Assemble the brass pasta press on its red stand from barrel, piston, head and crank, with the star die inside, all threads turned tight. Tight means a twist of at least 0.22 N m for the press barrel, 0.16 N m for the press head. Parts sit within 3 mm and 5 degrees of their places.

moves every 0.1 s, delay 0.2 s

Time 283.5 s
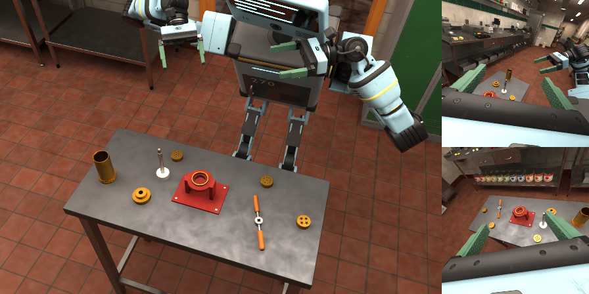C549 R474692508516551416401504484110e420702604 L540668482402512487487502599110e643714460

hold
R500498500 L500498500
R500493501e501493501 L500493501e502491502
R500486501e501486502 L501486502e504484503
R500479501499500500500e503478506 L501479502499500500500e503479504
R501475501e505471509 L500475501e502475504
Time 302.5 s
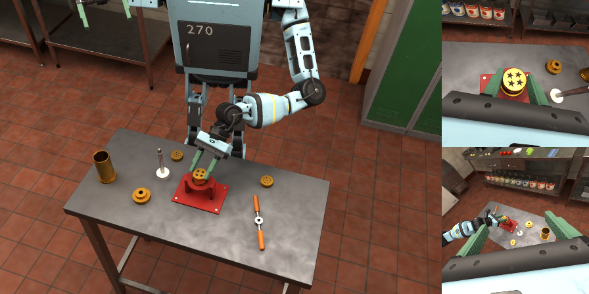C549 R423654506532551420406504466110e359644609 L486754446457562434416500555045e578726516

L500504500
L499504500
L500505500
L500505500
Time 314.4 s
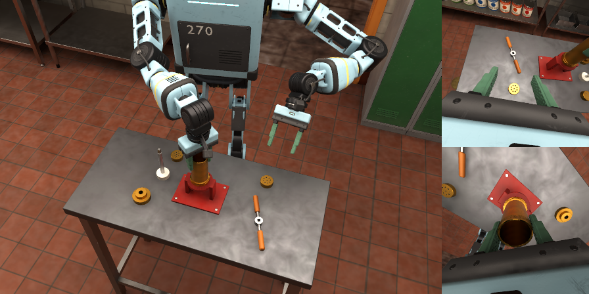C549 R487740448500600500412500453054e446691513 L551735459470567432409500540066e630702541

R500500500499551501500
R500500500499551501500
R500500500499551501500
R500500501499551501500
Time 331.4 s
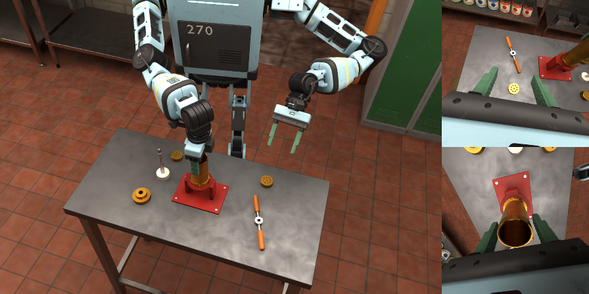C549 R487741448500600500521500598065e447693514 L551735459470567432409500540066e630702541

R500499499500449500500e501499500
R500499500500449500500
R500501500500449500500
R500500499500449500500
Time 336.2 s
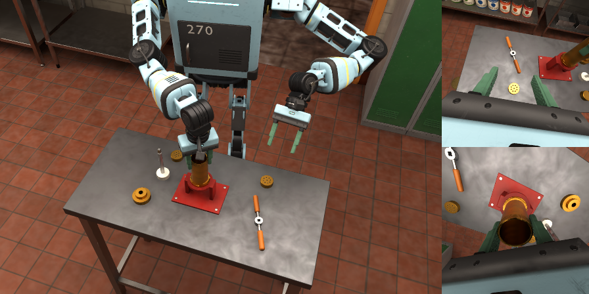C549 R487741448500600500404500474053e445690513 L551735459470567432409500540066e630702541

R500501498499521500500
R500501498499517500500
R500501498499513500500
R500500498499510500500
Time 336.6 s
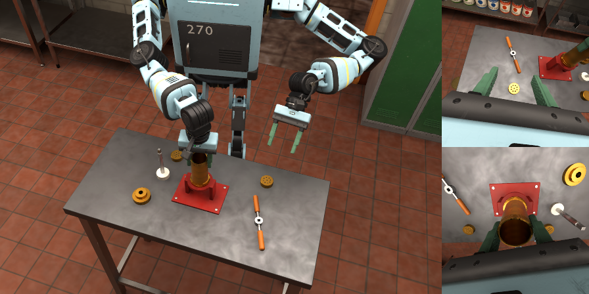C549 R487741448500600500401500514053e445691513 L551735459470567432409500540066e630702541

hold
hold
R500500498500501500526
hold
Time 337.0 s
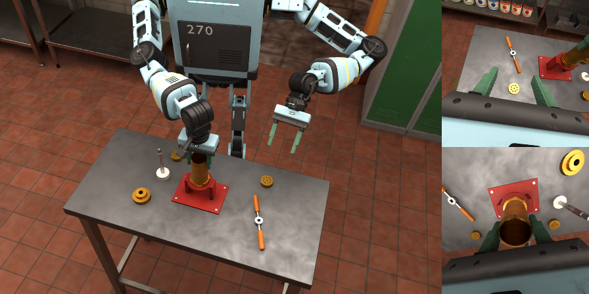C549 R487741448500600500404500527053e445691513 L551735459470567432409500540066e630702541

hold
hold
R500500500
hold
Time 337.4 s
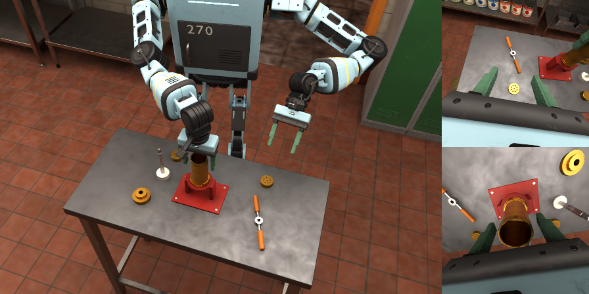C549 R487741448500600500404500528079e446691513 L551735459470567432409500540066e630702541

hold
R500488500499498500500
R499475500498496501500
R496469501496492501500
R492471503492489502500
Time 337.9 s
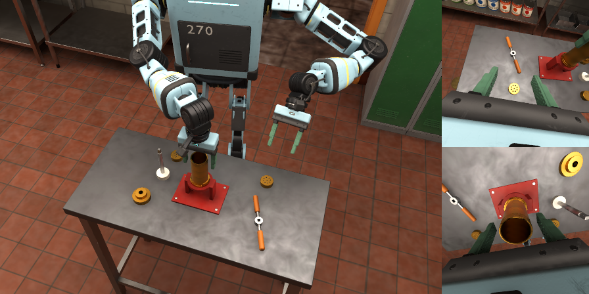C549 R487737448500600499404501526079e445690513 L551736459470567432409500540066e630702541

R486479506489488502500
R480488510488489502500e456516505
R476494513487490501500
R475496515486490501465
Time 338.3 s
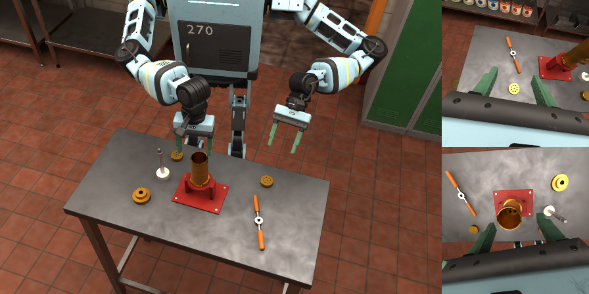C549 R482726450498599485401500511079e434689512 L551735459470567432409500540066e630702541

R474498517485490500500
R475500518485489499500
R475501518486489499500
R476502518486490499500
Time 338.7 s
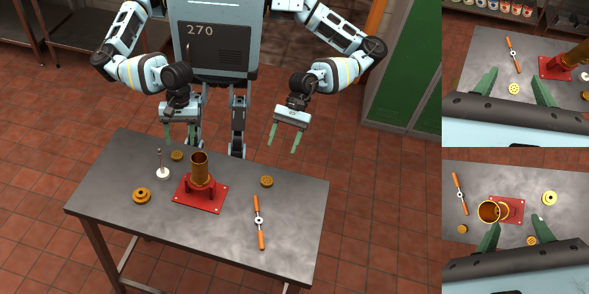C549 R471725456502593463400500495054e412697517 L551735459470567432409500541066e630702541

R477503519485490498500
R477505520485489497500
R478508520486489496500
R479511519487489496500
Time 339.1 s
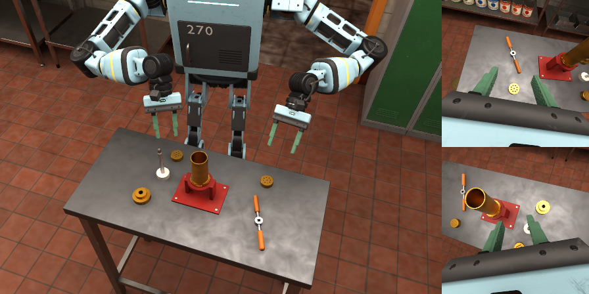C549 R460725465512582443402500479044e391703529 L551735459470567432409500541066e630702541

R484518514489490497500
R489525507492491497500
R495525501496493498500
R499520497
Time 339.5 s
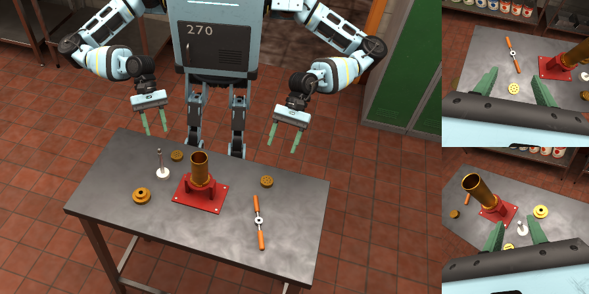C549 R452732472526569433407500464044e375707548 L551735459470567432409500541066e630702541

R501512496
hold
R500501500500500500500
hold
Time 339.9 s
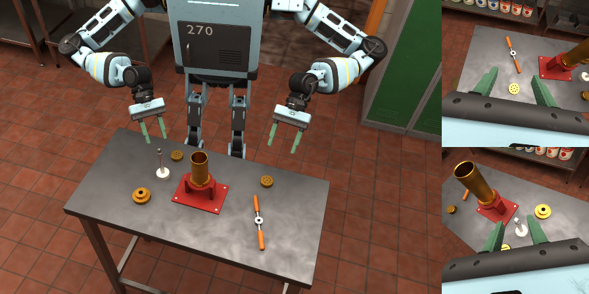C549 R451739471530567432408500460044e373711553 L551735459470567432409500540066e630702541

hold
R502508495
R504518489
R505525488
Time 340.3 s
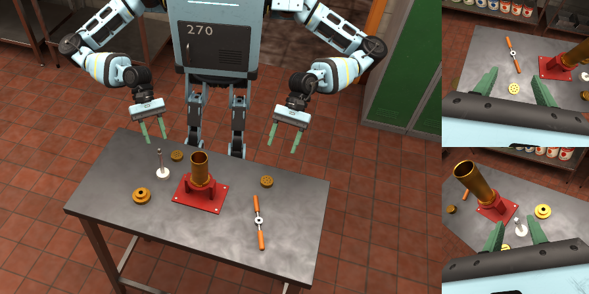C549 R451739471530567432408500460044e373711553 L551735459470567432409500540066e630702541

R505527489
R503524493
R501517497e503504500
R500508499
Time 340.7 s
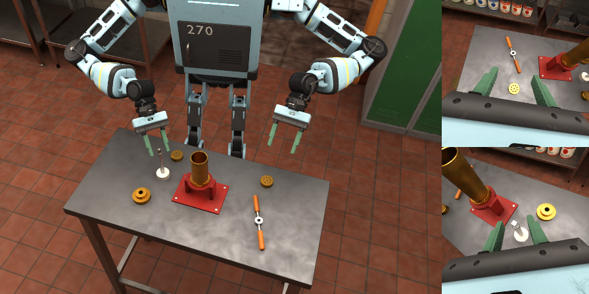C549 R454750466530567432408500460044e377716551 L551735459470567432409500540066e630702541

hold
R500501501
R500500501500500500460
R500500500500500500460
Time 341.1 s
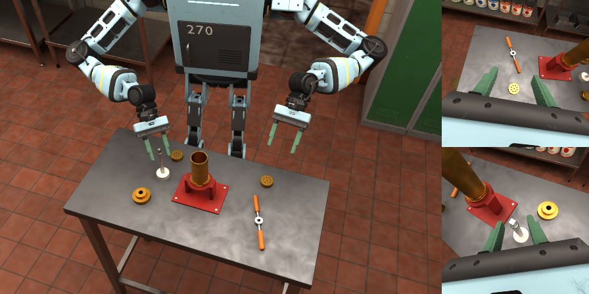C549 R454754465530567432408500460044e378717551 L551735459470567432409500540066e630702541

R500500500500500500462
hold
hold
hold
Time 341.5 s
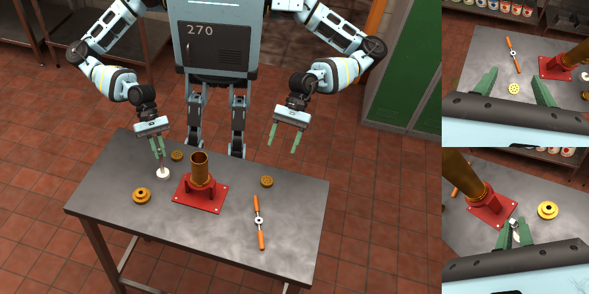C549 R454754465530567432408500460013e378717552 L551735459470567432409500540066e630702541

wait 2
R500487500
R500472500
R500459499
R501452499
R503448498500499500500e498477485
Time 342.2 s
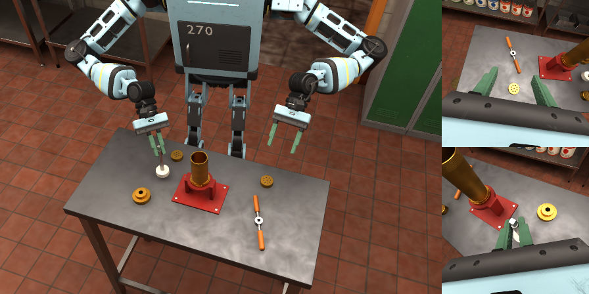C549 R454748465530567432408500460013e377715551 L551735459470567432409500540066e630702541

R507448496e501476482
R512450493e508479478
R517452490e514481474
R522455487e519481471
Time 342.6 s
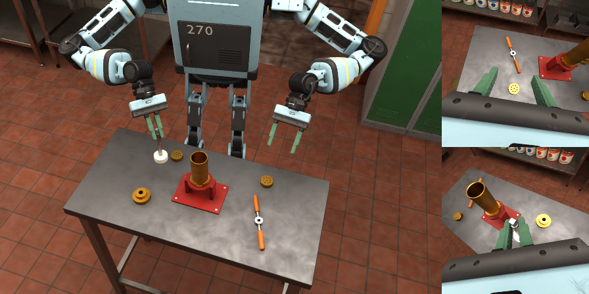C549 R455726465530568433409500459013e377706544 L551735459470567432409500540066e630702541

R526458485
R531461482499499500500
R535468480
R538480479
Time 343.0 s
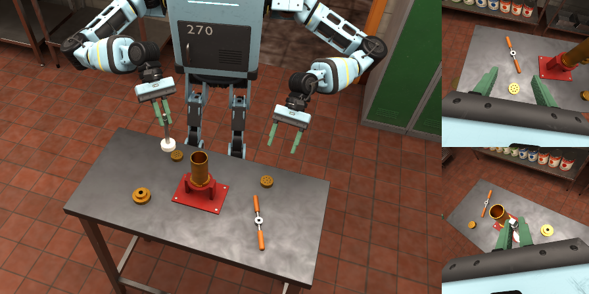C549 R464706460530568433409500459013e385697532 L551735459470567432409500540066e630702541

R538492478
R533503481
R525510486
R513512492
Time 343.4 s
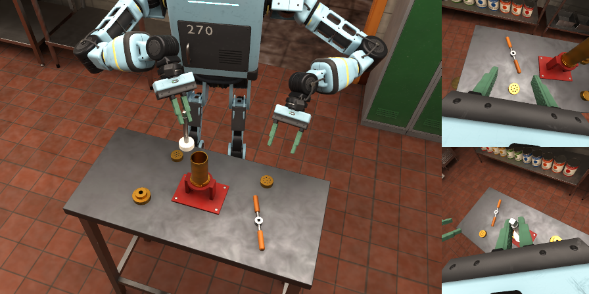C549 R480697450531568433409500458013e401691520 L551735459470567432409500540066e630702541

R504511497
R501506500500499500500
hold
hold
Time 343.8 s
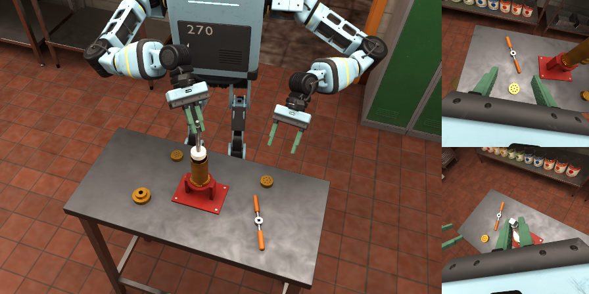C549 R488702446531567433409500458013e408693518 L551735459470567432409500540066e630702541

R500500500
R500502500
R500505500500500499500
R500505500
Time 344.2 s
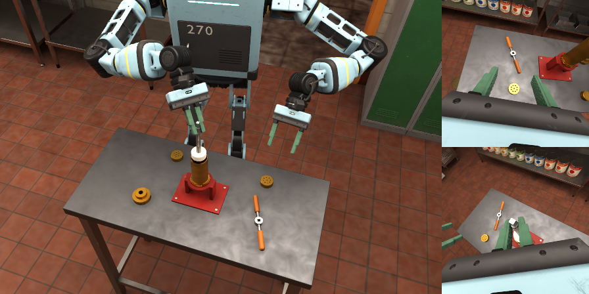C549 R488702446531567433409500458013e408693518 L551735459470567432409500540066e630702541

R500505500
R500505500
R500505500
hold
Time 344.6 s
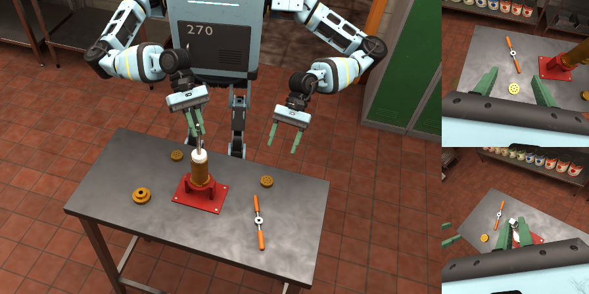C549 R488705446532567433409500458013e408694518 L551735459470567432409500540066e630702541

hold
hold
R500509501
R500519501
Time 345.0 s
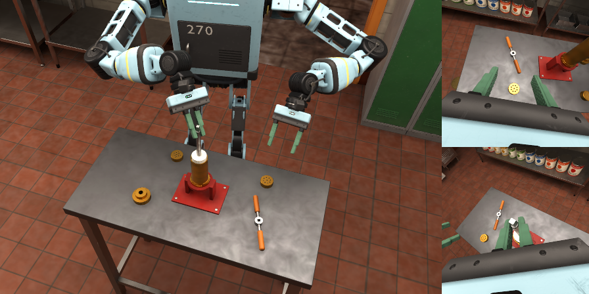C549 R488706446532567433409500458013e407695518 L551735459470567432409500540066e630702541

R500524500
R500524500
R500526500
R500526500
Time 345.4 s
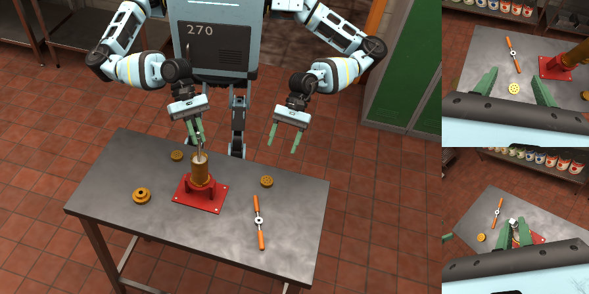C549 R488714446532567433409500458013e407699520 L551735459470567432409500540066e630702541

R500523500
R499520500
R499515501e499504502
R500509501
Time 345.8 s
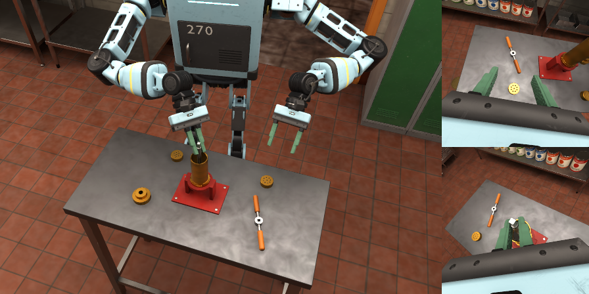C549 R488725446532567433409500458013e407705522 L551735459470567432409500540066e630702541

R500503500
R500501500501500500500
hold
hold
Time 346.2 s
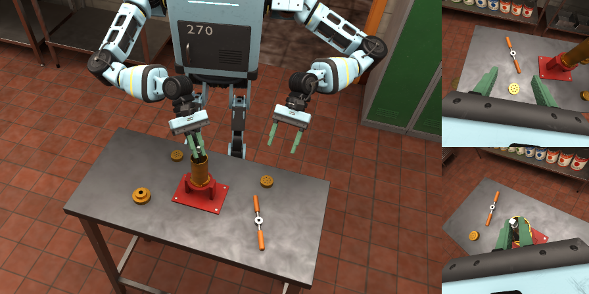C549 R488728446532567433409501458013e406706523 L551735459470567432409500540066e630702541

R500501500500500500532
hold
hold
hold
hold
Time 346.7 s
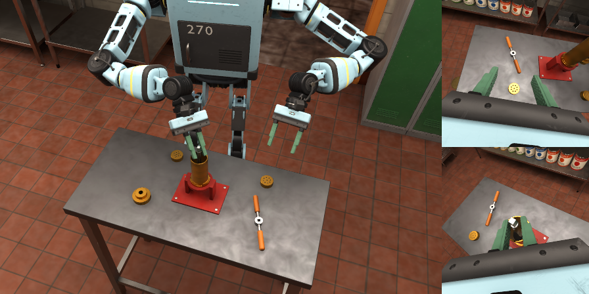C549 R488728446532567433409501458029e406706523 L551736459470567432409500540066e630702541

hold
hold
hold
R497492508501498500500
R493485516501496501500
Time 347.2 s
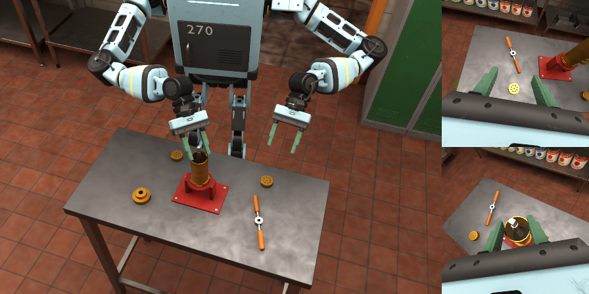C549 R488728446532568433409501458045e406706523 L551735459470567432409500540066e630702541

R485488515503494502500
R478498510507492503500
R470507504510491506500
R466514500512491508500
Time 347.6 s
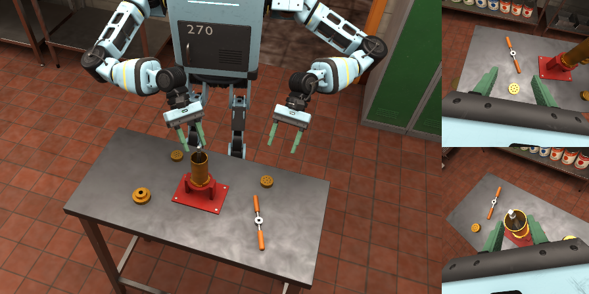C549 R483724452535571438413500451045e401704524 L551735459470567432409500540066e630702541

R465518498513491508500
R465520497513491509540
R465522496513491510540
R466523495512491510535
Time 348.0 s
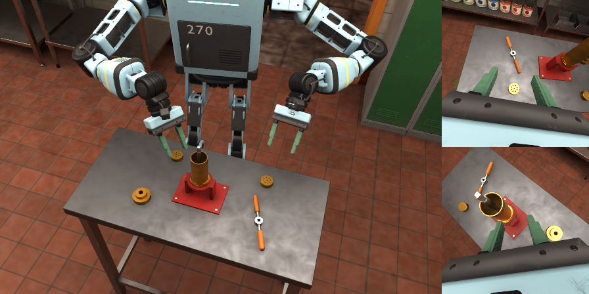C549 R468731451533584457420500440046e395699526 L551735459470567432409500540066e630702541

R468524494511491510500
R469525494511491511500
R470527494511491512500
R472528492511492512500
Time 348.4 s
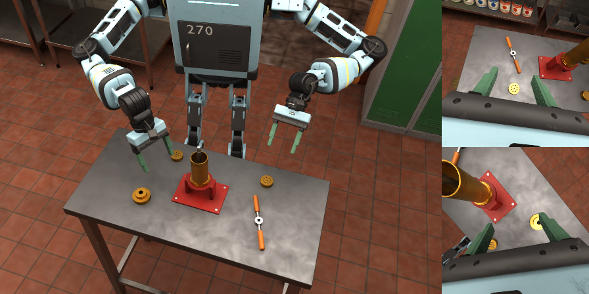C549 R454741449523594477430500429088e396696524 L551735459470567432409500540066e630702541

R474531492510491512500
R477533494508491512500
R482534495506492509500
R488533496503494506500
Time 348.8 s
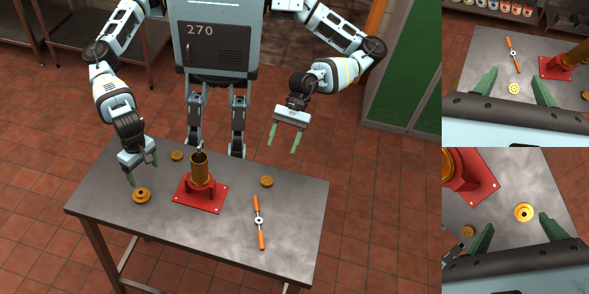C549 R442755445508600495440501420088e405695519 L551735459470567432409500540066e630702541

R493528498501496503500
R497520499
R499510499
hold
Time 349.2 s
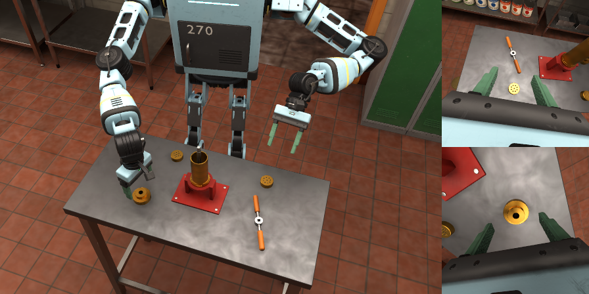C549 R437768444501600500447501415088e416698517 L551735459470567432409500540066e630702541

hold
R500510500
R500519500
R501523500
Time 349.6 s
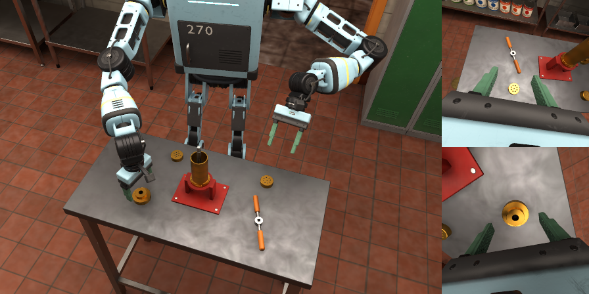C549 R437770444501600500447500415088e417699517 L551735459470567432409500540066e630702541

R501521499
R500517500
R500511500
R500505500
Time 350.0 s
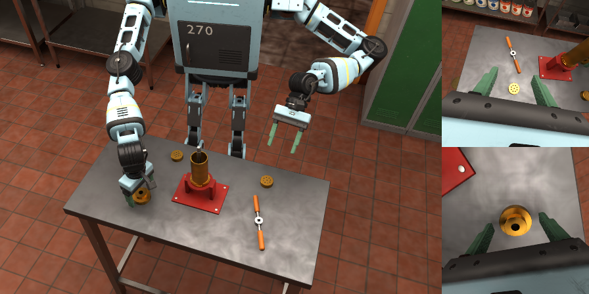C549 R437779444501600500447501415088e423703517 L551735459470567432409500540066e630702541

hold
hold
R500499500500500501460
R500500500500500501460
R500500500500500500460
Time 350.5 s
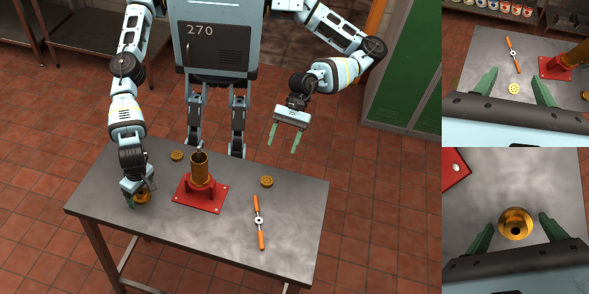C549 R437781444501600500447501415088e426704517 L551735459470567432409500540066e630702541

R500500500500500500460
R500500500500500500490
R500500500500500500490
R500500500500500500490
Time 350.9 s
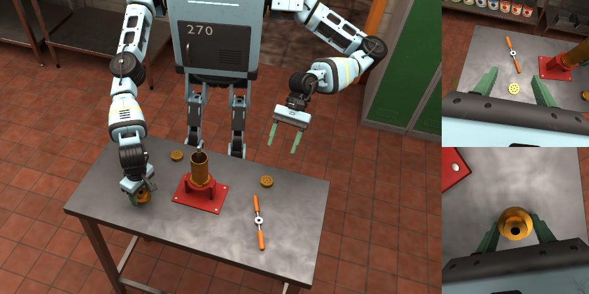C549 R437781444500600500447500415061e426704517 L551735459470567432409500540066e630702541

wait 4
R500486500500498500500
R500471500500496500500
R499456499500490499500
R501449500500485499500
R504444500500482500500
